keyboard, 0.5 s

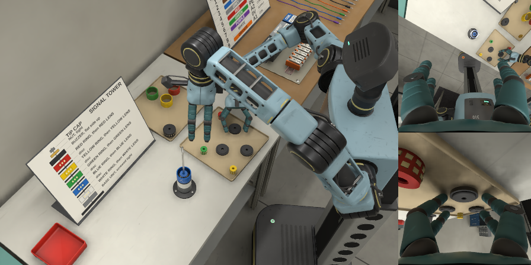R 142 1301 962, 1 76 -65, 100 0 2, 59, tips 18 -37 131, 19 38 131, -19 37 131, -19 -37 131. L 7 816 643, 0 100 0, 9 0 100, 112, tips 19 66 131, 19 -66 131, -19 -66 131, -19 66 131. Base. Camera 1331, 0 81 59, 100 0 0

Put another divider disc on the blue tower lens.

R> a1 x10 thumb 0 5 0 index 0 -6 -1 middle 0 -6 0 ring 0 6 -1
